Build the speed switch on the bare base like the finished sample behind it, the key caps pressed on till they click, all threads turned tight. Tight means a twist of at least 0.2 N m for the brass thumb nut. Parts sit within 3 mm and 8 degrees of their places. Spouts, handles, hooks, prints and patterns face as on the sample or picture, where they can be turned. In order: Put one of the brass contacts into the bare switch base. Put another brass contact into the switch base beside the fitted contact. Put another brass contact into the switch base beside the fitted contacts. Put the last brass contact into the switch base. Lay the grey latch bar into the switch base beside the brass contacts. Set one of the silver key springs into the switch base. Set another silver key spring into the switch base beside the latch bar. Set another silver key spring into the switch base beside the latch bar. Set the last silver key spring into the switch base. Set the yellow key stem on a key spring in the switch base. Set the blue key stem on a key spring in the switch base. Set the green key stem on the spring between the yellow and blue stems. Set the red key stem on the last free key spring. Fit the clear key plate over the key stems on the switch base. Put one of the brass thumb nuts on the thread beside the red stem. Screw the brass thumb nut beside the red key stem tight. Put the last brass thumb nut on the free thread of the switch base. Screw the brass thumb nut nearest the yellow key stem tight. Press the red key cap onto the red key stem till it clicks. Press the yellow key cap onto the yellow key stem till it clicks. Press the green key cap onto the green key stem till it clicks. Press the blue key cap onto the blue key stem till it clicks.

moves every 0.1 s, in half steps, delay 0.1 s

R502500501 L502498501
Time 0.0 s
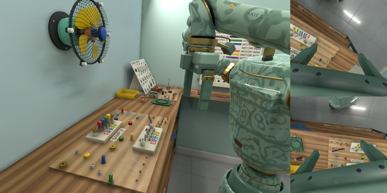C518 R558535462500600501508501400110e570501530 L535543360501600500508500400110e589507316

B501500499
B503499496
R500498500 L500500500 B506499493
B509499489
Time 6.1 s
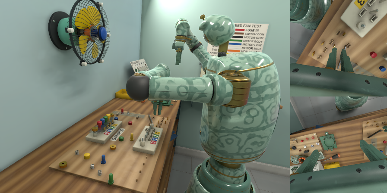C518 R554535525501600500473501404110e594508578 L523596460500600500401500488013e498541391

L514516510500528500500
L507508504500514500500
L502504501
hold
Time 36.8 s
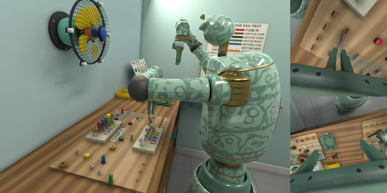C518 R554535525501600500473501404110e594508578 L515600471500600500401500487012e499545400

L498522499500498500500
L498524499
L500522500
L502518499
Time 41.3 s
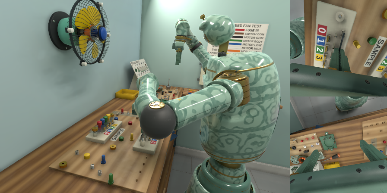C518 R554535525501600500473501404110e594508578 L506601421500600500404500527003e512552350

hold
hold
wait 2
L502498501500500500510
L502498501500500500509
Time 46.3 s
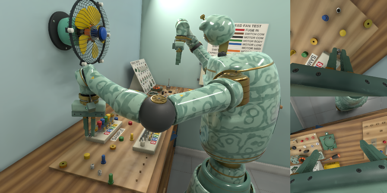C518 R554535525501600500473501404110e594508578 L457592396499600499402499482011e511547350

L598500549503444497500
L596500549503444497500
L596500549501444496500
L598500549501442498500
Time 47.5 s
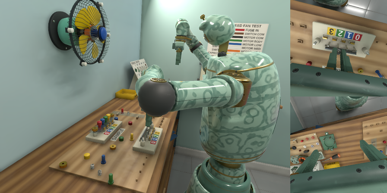C518 R554535525501600500473501404110e594508578 L511593423500600500472500404011e510537351

L502502501e499510502
hold
hold
L502500501500498500500
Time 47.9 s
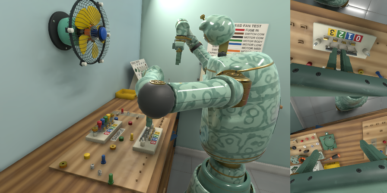C518 R554535525501600500473501404110e594508578 L511594424500600500472500404011e510538351

hold
hold
L501502498
L501506498
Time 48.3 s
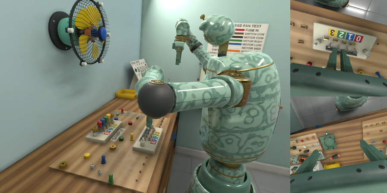C518 R554535525501600500473501404110e594508578 L511594424500600500473500404011e509538351

L501508498
L500512500
L502520501
L502524501
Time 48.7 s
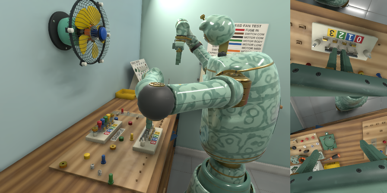C518 R554535525501600500473501404110e594508578 L511596424500600500473500404011e510540351

L500524500
L500522500
L501518498
L500512500
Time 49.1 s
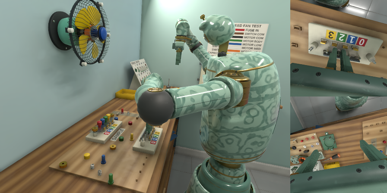C518 R554535525501600500473501404110e594508578 L511602424500600500473500404011e510543351

hold
hold
L502500499500500500510
L502500499500500500506
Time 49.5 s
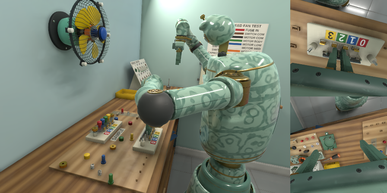C518 R554535525501600500473501404110e594508578 L511603424500600500473500404012e510544351

L500500500
hold
L500496500
L502484501
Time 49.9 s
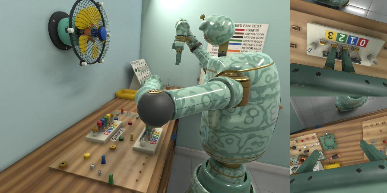C518 R554535525501600500473501404110e594508578 L511603424500600500473500404017e510544351

L502472499
L499460498
L494454492500500500504
L478468475
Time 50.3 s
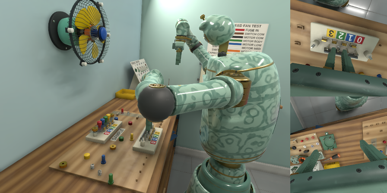C518 R554535525501600500473501404110e594508578 L511596423500600500473500404017e510540351

L459488455
L444498436
L434498427
L429498421
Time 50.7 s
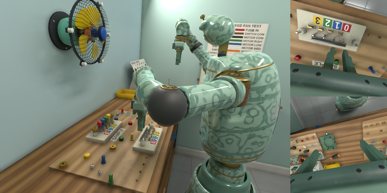C518 R554535525501600500473500404110e594508578 L500593412500600501473501404021e515539343

L427500420
L427500420
L427500420
L427498420
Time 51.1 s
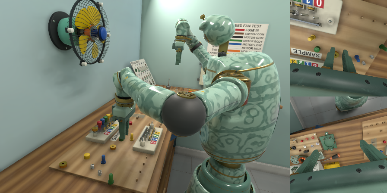C518 R554535525501600500473500404110e594508578 L484593395501600501473501404021e523540334

L429500421
L431512424
L435524429
L452528449
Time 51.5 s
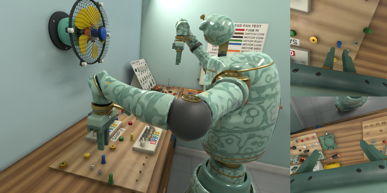C518 R554535525501600500473500404110e594508578 L469595377501600501473501404021e525541332

L470522468
L486514485
hold
L499502502
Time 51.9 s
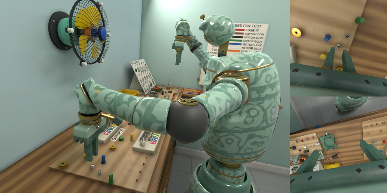C518 R554535525501600500473501404110e594508578 L463600371500600500473500404021e525543333

hold
hold
hold
L502512499
L502524499
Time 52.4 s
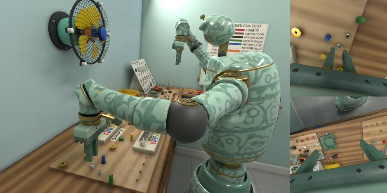C518 R554535525501600500473501404110e594508578 L463600371500600500473500404021e524543333

L502526501
L500522500
L500518500
L502514501
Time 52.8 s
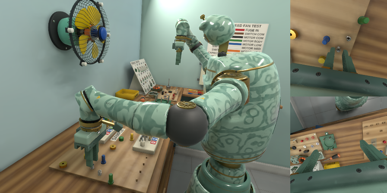C518 R554535525501600500473501404110e594508578 L463605371500600500473500404021e525545333

L502510501
L500506500
hold
hold
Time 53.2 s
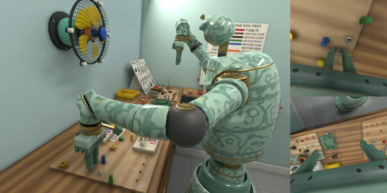C518 R554535525501600500473501404110e594508578 L463608371500600500473500404021e525546333

L502500501500500500479
hold
hold
L501498498
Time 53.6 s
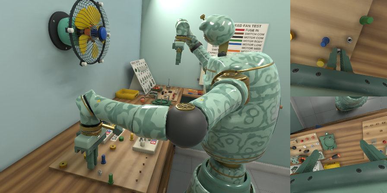C518 R554535525501600500473501404110e594508578 L463608371500600500473500404010e524546333

L501496498
L500484500
L503468503
L512446510
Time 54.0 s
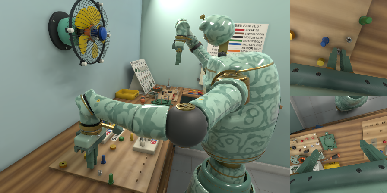C518 R554535525501600500473501404110e594508578 L463607371500600500473500404010e525546333

L525432522
L544440542
L562460560
L572480569
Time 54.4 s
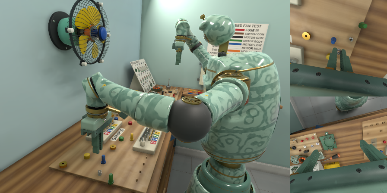C518 R554535525501600500473501404110e594508578 L468594377499600500473500404010e526542332

L576494574
L578500577
L578502577
L578502577
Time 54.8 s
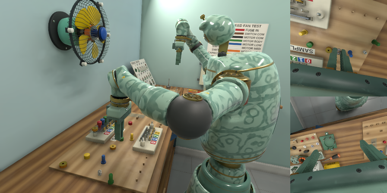C518 R554535525501600500473501404110e594508578 L484591392499600500473500404010e525540332

L578502577
L576504574
L570506568
L552506551
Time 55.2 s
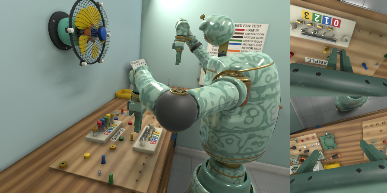C518 R554535525501600500473501404110e594508578 L501592409499600500473499404010e519540339

L534506533
L516504517
L505504506
L502502501
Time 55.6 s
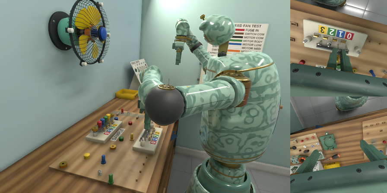C518 R554535525501600500473501404110e594508578 L509593417500600500473500404010e514539345

hold
hold
L502504501
L502508501
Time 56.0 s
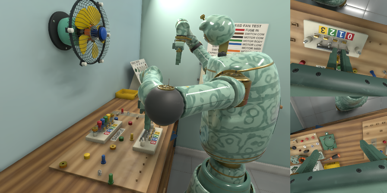C518 R554535525501600500473501404110e594508578 L509593417500600500473500404010e514539345

L502510501
L500512500
L500518500
L500526500
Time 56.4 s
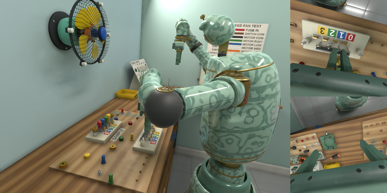C518 R554535525501600500473501404110e594508578 L509596417500600500473500404010e514541345

L501526498
L502522499
L502516501
L500512500
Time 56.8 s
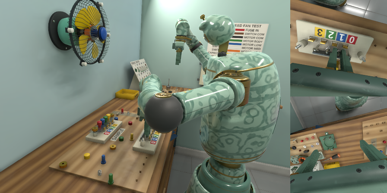C518 R554535525501600500473501404110e594508578 L509602417500600500473500404010e514544345

hold
hold
L500500500500500500510
L500500500500500500507
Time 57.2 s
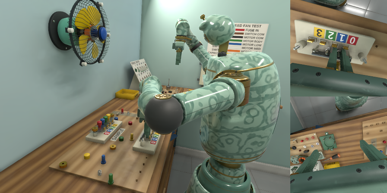C518 R554535525501600500473501404110e594508578 L509603417500600500473500404010e514545345

hold
hold
L502496501
L502486501
L500472500
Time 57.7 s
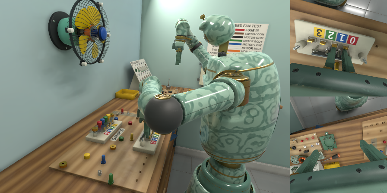C518 R554535525501600500473501404110e594508578 L509603417500600500473500404017e514545345

L502458499
L501454496
L493470488
L480488475500500500504
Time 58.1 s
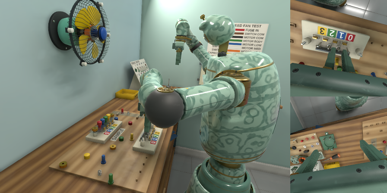C518 R554535525501600500473501404110e594508578 L509595417500600500473500404017e514540344

L464496452
L452498430
L442500419
L437500415
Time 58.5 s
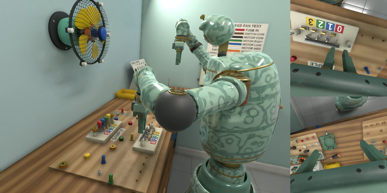C518 R554535525501600500473500404110e594508578 L501593407500600501473501404021e521540337

L438498413
L438500413
L438500413
L438502413
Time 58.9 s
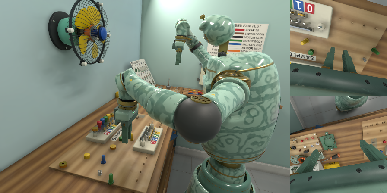C518 R554535525501600500473500404110e594508578 L487593388501600501473501404021e530541329

L439512418
L443522425
L459526442
L475522464
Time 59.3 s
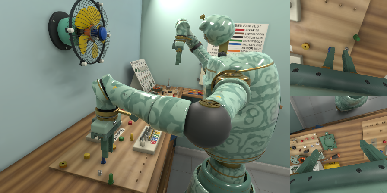C518 R554535525501600500473500404110e594508578 L474596369501600501473501404021e533542327

L488514484
L497506497
L499502502
hold
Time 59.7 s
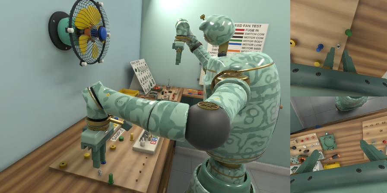C518 R554535525501600500473501404110e594508578 L471600364500600500473500404021e533543327

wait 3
L502498501
hold
hold
L502510501
L502522499
